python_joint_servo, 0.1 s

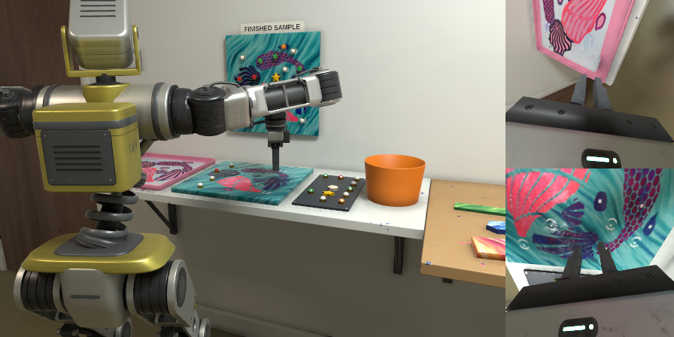R joints 106 63 -116 96 -84 78 -61, 451 -356 61, 0 0 -100, 100 1 0, 30. L joints 116 80 -117 126 -104 56 -59, 445 282 131, 54 -20 -82, -77 28 -57, 14. Torso joints 340. Base. Camera -869 -394 416, 96 8 -27, 8 -100 -2
right.servo_j([1.849, 1.107, -2.016, 1.669, -1.465, 1.363, -1.059])
right.gripper.move(0.030)
left.servo_j([2.033, 1.399, -2.035, 2.206, -1.811, 0.974, -1.031])
left.gripper.move(0.014)
torso.move(0.340)
base.move(0.000, 0.000, 0.000)

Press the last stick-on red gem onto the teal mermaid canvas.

right.servo_j([1.869, 1.159, -2.050, 1.539, -1.447, 1.369, -1.242])
left.servo_j([2.035, 1.398, -2.034, 2.206, -1.810, 0.977, -1.030])
